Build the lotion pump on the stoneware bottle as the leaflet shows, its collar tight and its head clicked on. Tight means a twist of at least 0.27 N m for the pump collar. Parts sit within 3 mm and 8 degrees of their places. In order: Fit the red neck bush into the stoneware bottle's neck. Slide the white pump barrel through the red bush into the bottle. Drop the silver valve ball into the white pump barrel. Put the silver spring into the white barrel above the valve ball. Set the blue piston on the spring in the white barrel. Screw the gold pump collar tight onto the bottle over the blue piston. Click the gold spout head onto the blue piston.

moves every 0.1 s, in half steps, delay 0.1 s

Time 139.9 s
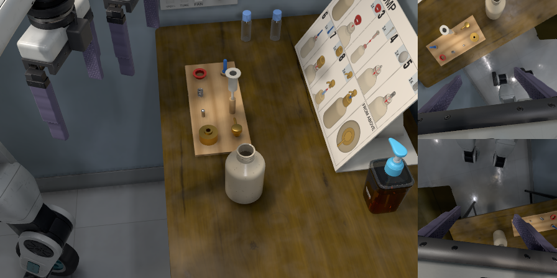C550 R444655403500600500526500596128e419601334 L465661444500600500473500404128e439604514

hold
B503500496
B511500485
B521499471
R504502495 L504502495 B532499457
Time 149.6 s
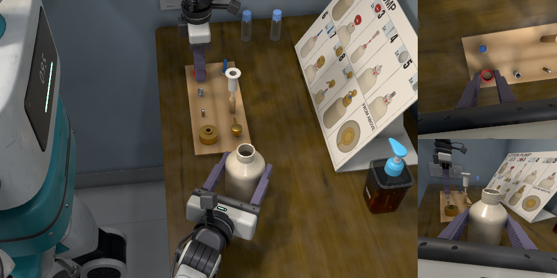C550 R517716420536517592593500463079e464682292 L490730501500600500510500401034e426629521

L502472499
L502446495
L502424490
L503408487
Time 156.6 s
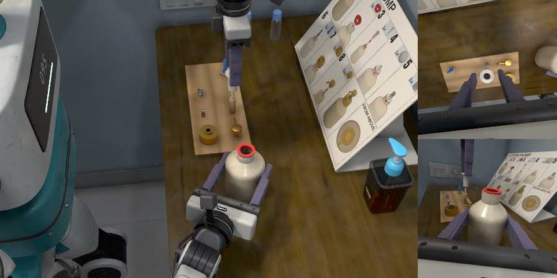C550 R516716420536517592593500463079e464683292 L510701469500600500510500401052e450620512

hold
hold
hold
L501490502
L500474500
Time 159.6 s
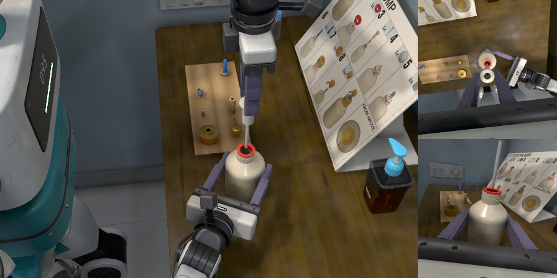C550 R516716420536517592593500463079e464683292 L514669414500600500510500401034e476602479

L501570502
L500568500e506526504
L498558501e505522502
L500550500e504518500
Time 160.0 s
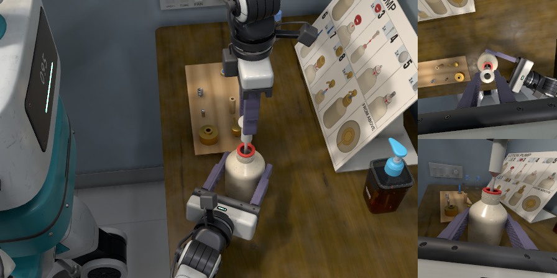C550 R516716420536517592593500463079e464683292 L514682414500600500510500401034e478608480

L501546502e504520500
L500544500
L500542500
L499534498
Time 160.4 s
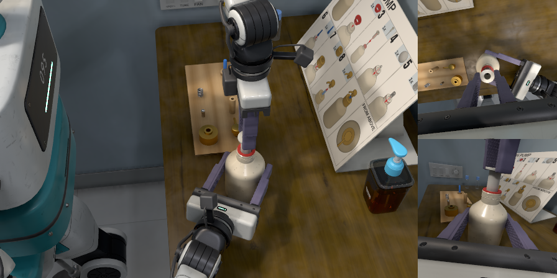C550 R516716420536517592593500463079e464682292 L514693415500600500510500401034e479613480

L500526500500500500512
L500516500
hold
hold
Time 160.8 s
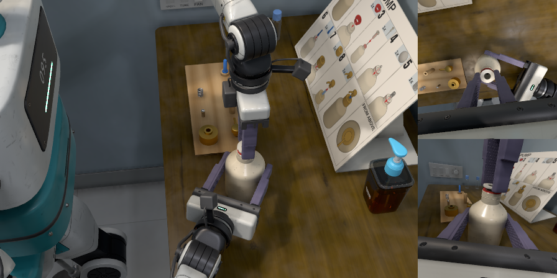C550 R516716420536517592593500463079e464682292 L514699414500600500510500401040e480616479

hold
hold
L499488503500500500479
L496478509
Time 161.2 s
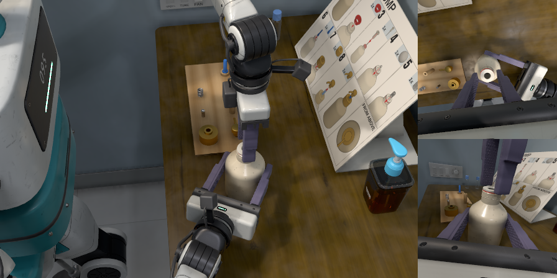C550 R516716420536517592593500463079e464682292 L514699414500600500510500401046e480616479

L486476534
L473478561
L465488581
L463504589
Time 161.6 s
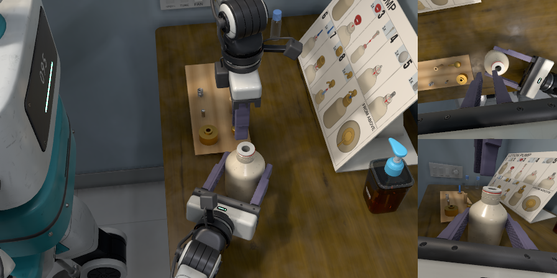C550 R516716420536517592593500463079e464682292 L510694424500600500510500401025e475613486

L463526591e440506571
L463540586
L465550581
L467556580
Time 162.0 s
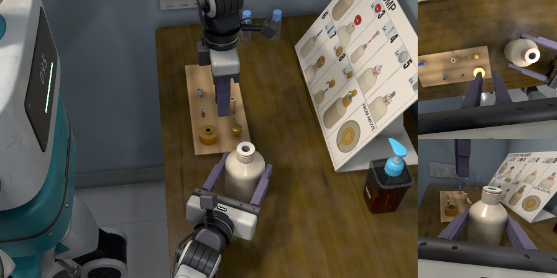C550 R516716420536517592593500463079e464683292 L502700443500600500510500401025e462615502

L468560577
L469560575
L471558567
L476554555
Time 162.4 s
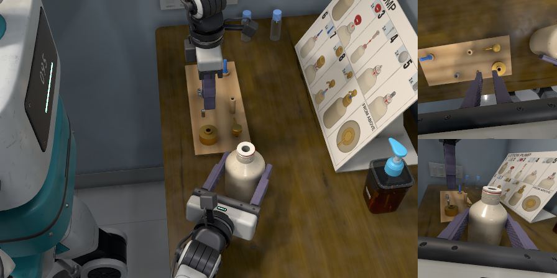C550 R516716420536517592593500463079e464683292 L495713460500600500510500401025e449622513

L486544534
L495530516
L498516505
hold
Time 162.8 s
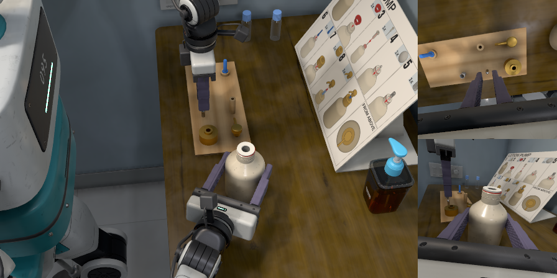C550 R516716420536517592593500463079e464683292 L492721466500600500510500401025e443626516

hold
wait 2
L500506500
L500512500
L500518500
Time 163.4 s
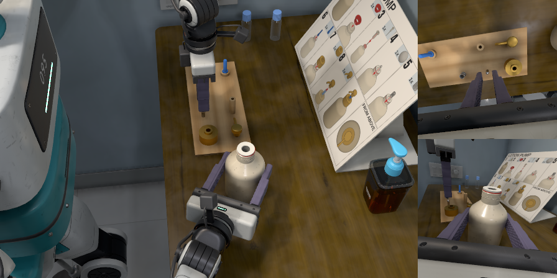C550 R516716420536517592593500463079e464683292 L492722466500600500510500401025e444626516

L499522498e509502495
L499520498
L500514500
L501508502
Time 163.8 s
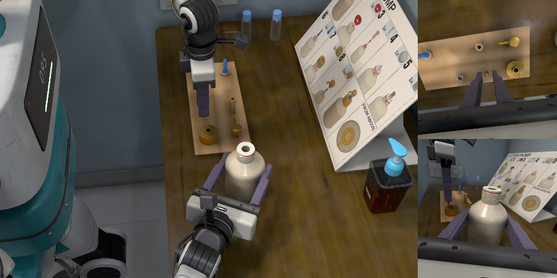C550 R516716420536517592593500463079e464682292 L492726466500600500510500401025e445627515

hold
hold
L500500500500500500484
hold
hold
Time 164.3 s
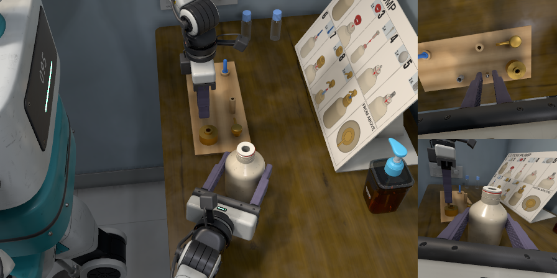C550 R516716420536517592593500463079e464682292 L492727466500600500510500401025e445627515

hold
hold
hold
L499488498
L502474495
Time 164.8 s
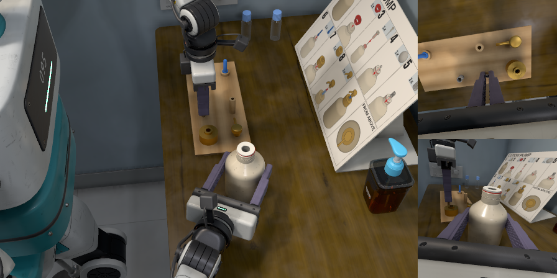C550 R516716420536517592593500463079e464682292 L492727466500600500510500401008e445627515

L512458476
L520448451
L526442433
L531440425
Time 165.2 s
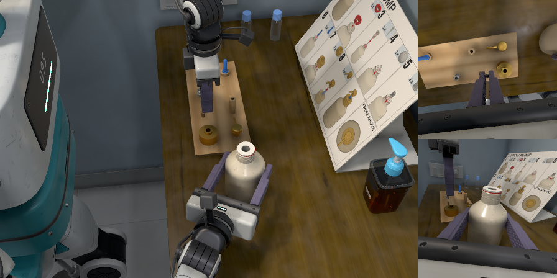C550 R516716420536517592593500463079e464682292 L495717459500600500510500401008e448625513

L534442422e562470455
L533442420e559466452
L533442420
L533442420
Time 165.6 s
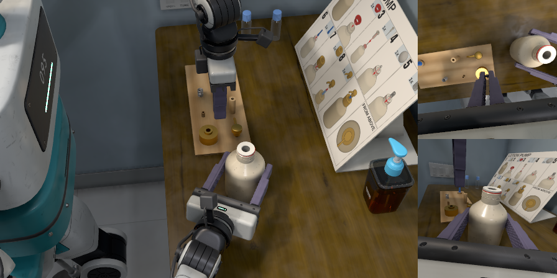C550 R516716420536517592593500463079e464683292 L503704442500600500510500401008e461619504

L534446417
L534452417
L533472420
L532490427
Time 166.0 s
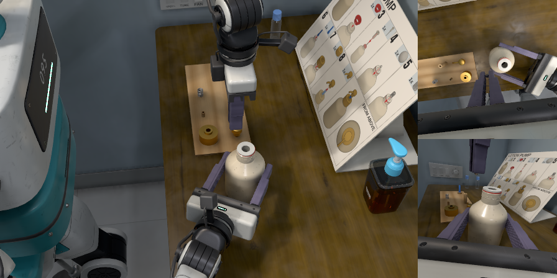C550 R516716420536517592593500463079e464683292 L510693424500600501510501401008e473614490

L521508449
L510516475
L504512494e504500494
L502504499e498492501
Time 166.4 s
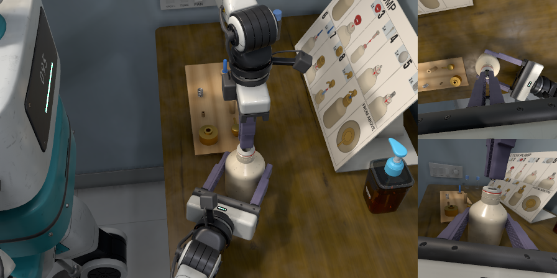C550 R516716420536517592593500463079e464683292 L514695414499600501510501401008e479614479

Le498494501
hold
hold
L501504502
L501506502
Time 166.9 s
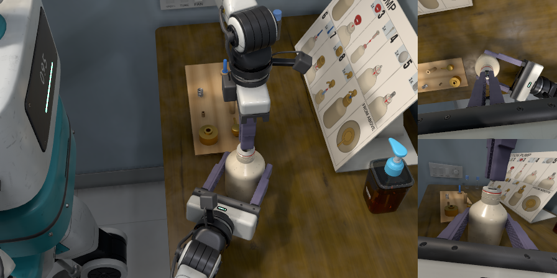C550 R516716420536517592593500463079e464683292 L514695414500600500510500401008e479613479

L501510502
L501512502
L500510500
L500508500500500500512
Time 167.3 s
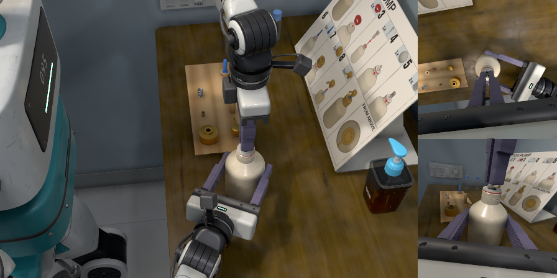C550 R516716420536517592593500463079e464683292 L514697415500600500510500401008e479614479

L500506500
hold
hold
hold
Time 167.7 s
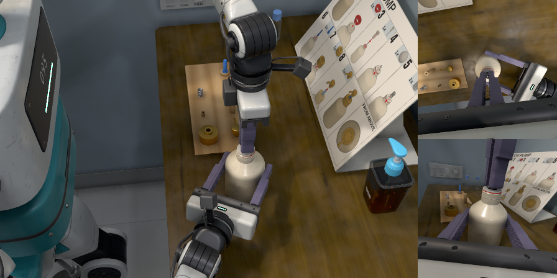C550 R516716420536517592593500463079e464683292 L514698415500600500510500401008e480615479

hold
hold
hold
L499490503500500500510
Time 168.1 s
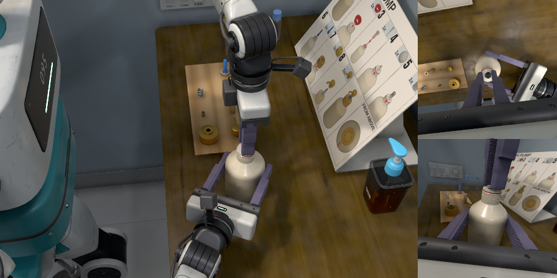C550 R516716420536517592593500463079e464683292 L514698415500600500510500401020e480615479

L495478512
L486472539
L478476567
L471494587
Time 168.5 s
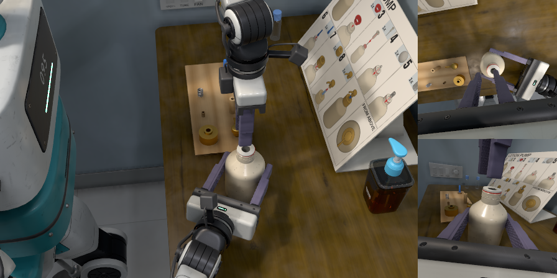C550 R516716420536517592593500463079e464683292 L512693420500600500510500401030e477613483

L467514593
L468528595
L470536594
L469542592e434518561
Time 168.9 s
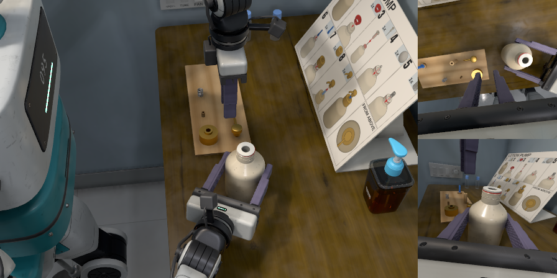C550 R516716420536517592593500463079e464683292 L505697441500600500510500401030e465615500

L468546591e432516555
L468546591
L468546591
L470546590
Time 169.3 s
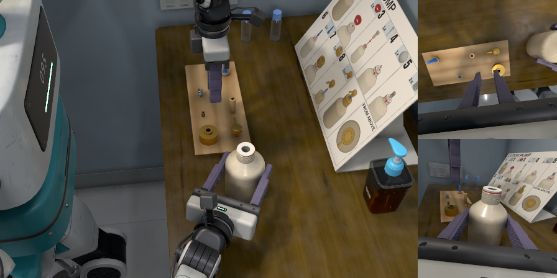C550 R516716420536517592593500463079e464682292 L498707461500600500510500401030e450620512

L471546589
L472546582
L476546571
L485538546
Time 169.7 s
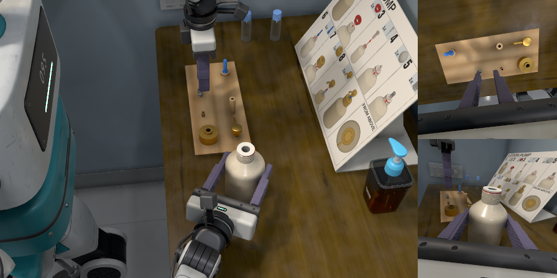C550 R516716420536517592593500463079e464682292 L492717479500600500510500401030e435624519

L494528519
L498516505
hold
hold
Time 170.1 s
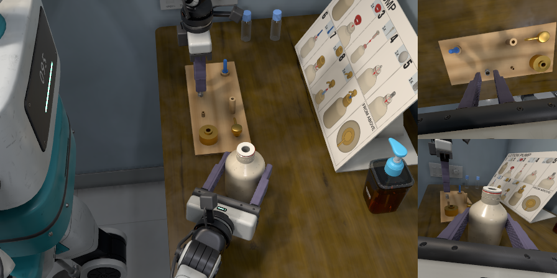C550 R516716420536517592593500463079e464682292 L491722484500600500510500401030e431626520

L500506500
L500514500
L500520500
L500520500
L501518502
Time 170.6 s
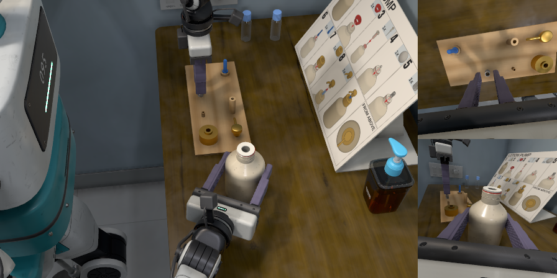C550 R516716420536517592593500463079e464682292 L490725484500600500510500401030e432627520

L501516502e506498499
Le504494500
hold
hold
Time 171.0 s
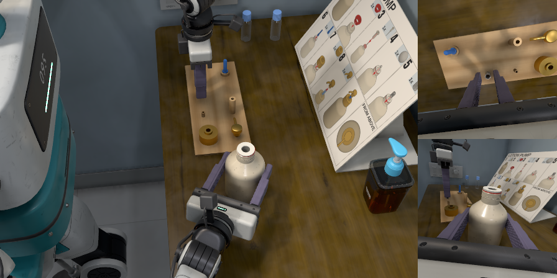C550 R516716420536517592593500463079e464683292 L491728484500600500510500401030e434627519

L500500500500500500480
hold
hold
hold
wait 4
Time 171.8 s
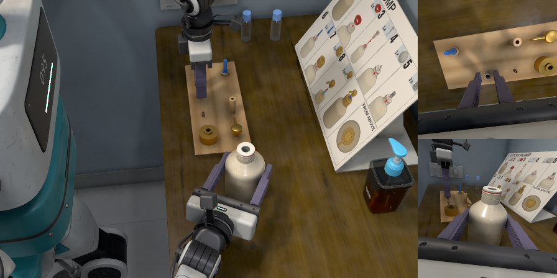C550 R516716420536517592593500463079e463683292 L491728484500600500510500401022e434627519

hold
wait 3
L500490500
L501476497
L504460482
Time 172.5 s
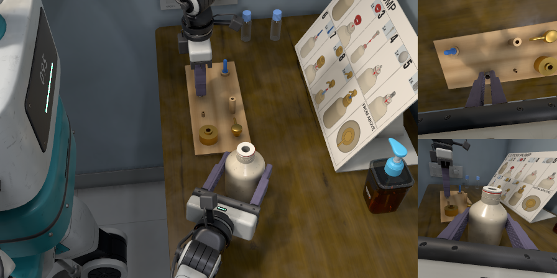C550 R516716420536517592593500463079e463683292 L491727484500600500510500401014e433627520

L512450462
L521448440
L525450426
L526452419
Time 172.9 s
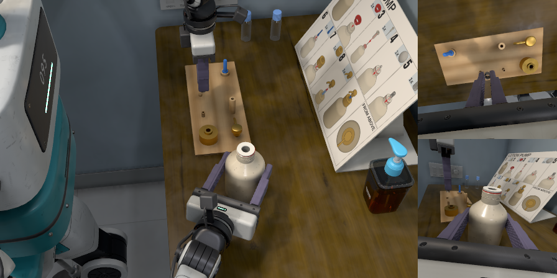C550 R516716420536517592593500463079e463683292 L493717476500600500510500401014e437624518

L528452418
L527452417e563476465
L527454417e561472462
L529454417e562474455
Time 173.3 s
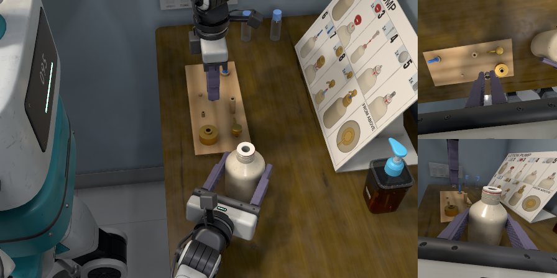C550 R516716420536517592593500463079e464682292 L499707458500600501510501401014e450620512

L529456417e561474448
L529456416
L529458416
L530462415
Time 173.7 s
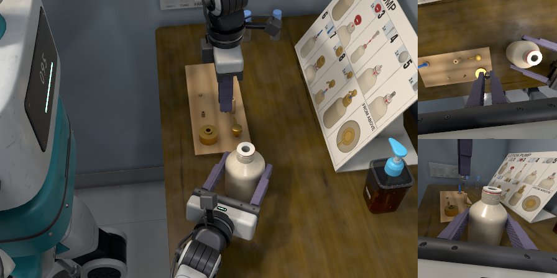C550 R516716420536517592593500463079e464683292 L505697440500600501510501401014e464614500

L529470413
L527486417
L524502429
L516512453
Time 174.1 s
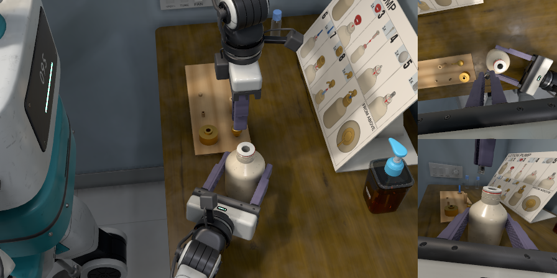C550 R516716420536517592593500463079e464683292 L511690421499600501510501401014e476612485

L509516478
L504512494
L500506500
hold
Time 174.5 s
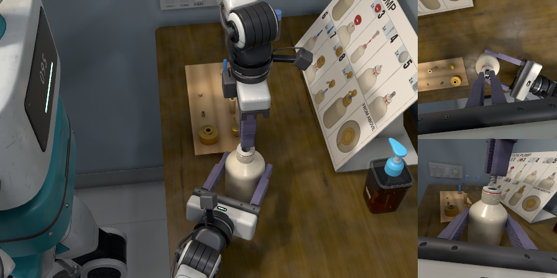C550 R516716420536517592593500463079e464683292 L514693414500600500510500401014e479613480

hold
L502502499
L504506498
L502512499
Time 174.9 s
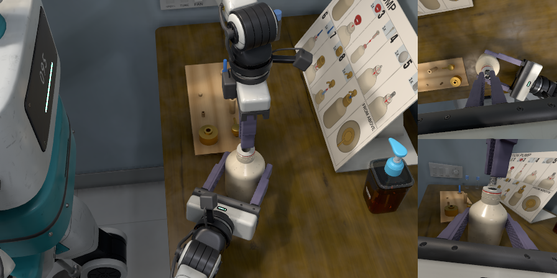C550 R516716420536517592593500463079e464683292 L514694414500600500510500401014e479614480

L500516500
L500518500
L500516500500500500512
L500510500
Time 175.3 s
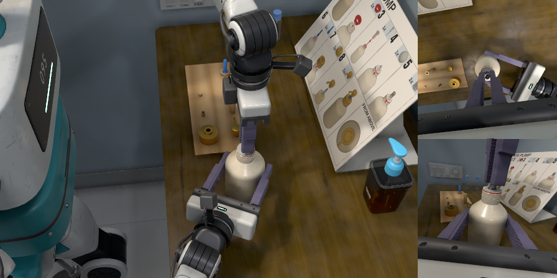C550 R516716420536517592593500463079e464683292 L514697414500600500510500401014e480615479

hold
hold
hold
hold
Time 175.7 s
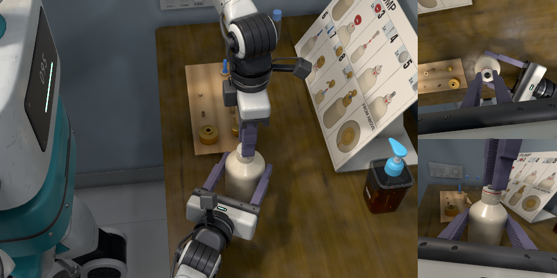C550 R516716420536517592593500463079e464683292 L514698414500600500510500401026e480616479

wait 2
L500490504
L500480513e491486514
L497480542e478484536
L493490573e466490556
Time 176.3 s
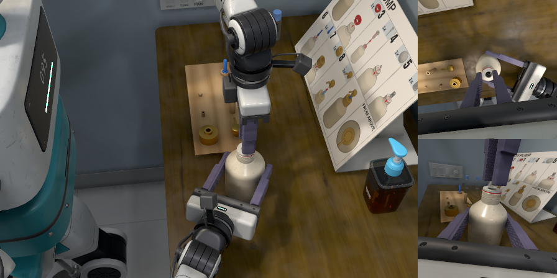C550 R516716420536517592593500463079e464682292 L514696416500600500510500401026e479615480

L490502595
L490510602
L490516604
L490520604
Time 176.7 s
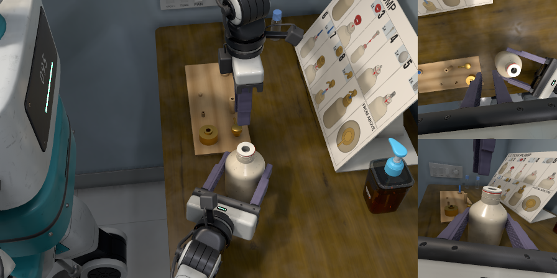C550 R516716420536517592593500463079e464683292 L513695434500600500510500401026e469614495

L490524604
L490524602e441512551
L491524601e443506543
L491524601
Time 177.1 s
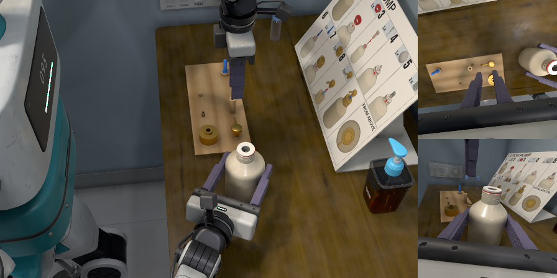C550 R516716420536517592593500463079e464683292 L510700457500600500510500401026e456618507

L492526603
L490528604
L491526601
L490526599
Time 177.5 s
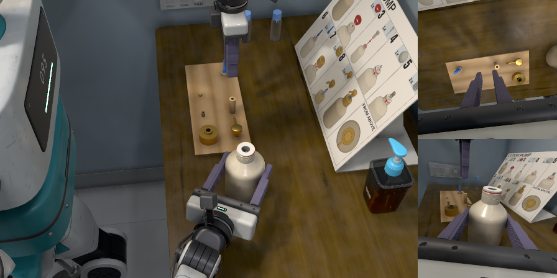C550 R516716420536517592593500463079e464683292 L508706480500600500510500401026e444621515

L492528594
L492530581
L497528551
L498524523
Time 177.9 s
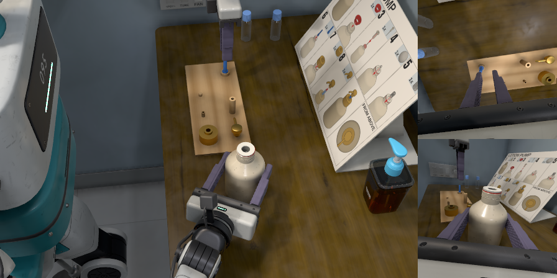C550 R516716420536517592593500463079e464683292 L506712500500600500510500401026e437624518

L499514507
hold
hold
hold
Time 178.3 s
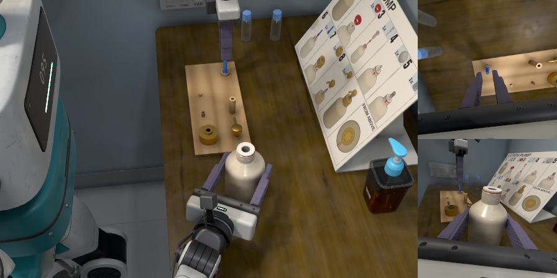C550 R516716420536517592593500463079e464683292 L506716503500600500510500401026e436625519

L500510500
L499520498
L499524498e506502499
L500524500e508500498
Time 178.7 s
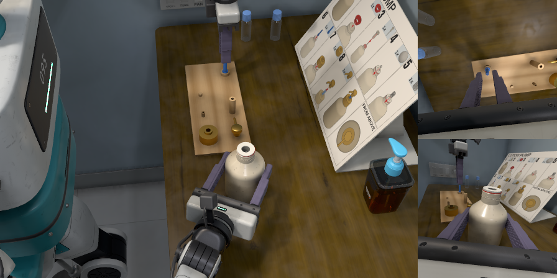C550 R516716420536517592593500463079e464683292 L506718503500600500510500401026e437626518

L500524500
L502520499
L500512500
hold
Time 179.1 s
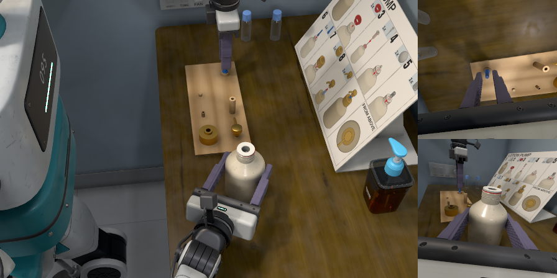C550 R516716420536517592593500463079e464682292 L506723503500600500510500401026e438626518

hold
L500498500500500500482
hold
L502500499
hold
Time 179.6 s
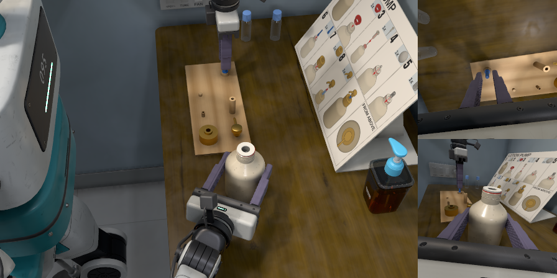C550 R516716420536517592593500463079e464682292 L506723503500600500510500401026e438627518

hold
hold
hold
hold
L500490500
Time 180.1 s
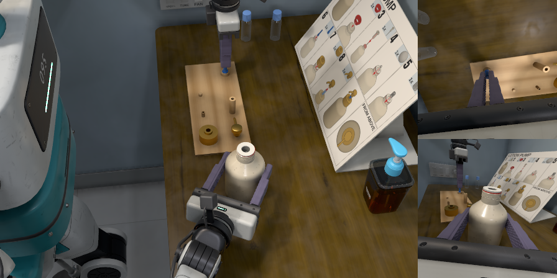C550 R516716420536517592593500463079e464682292 L506723502500600500510500401008e439627518

L501476497
L502462477
L503454453
L507450431
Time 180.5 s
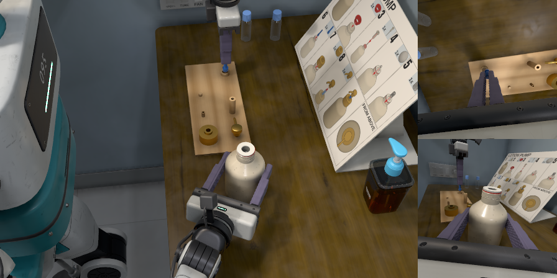C550 R516716420536517592593500463079e464682292 L506717499500600500510500401008e438625518

L508454415
L507458409e533482485
L508458406e541476479
L509458408
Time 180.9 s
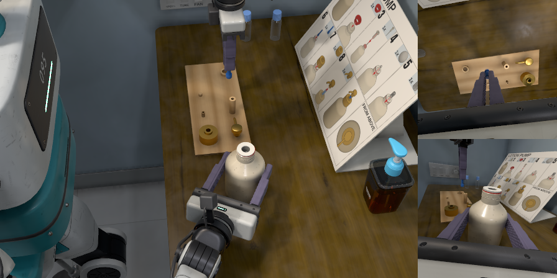C550 R516716420536517592593500463079e464682292 L508707481500600501510501401008e443622516

L507458409
L507458409
L509458408
L509460408
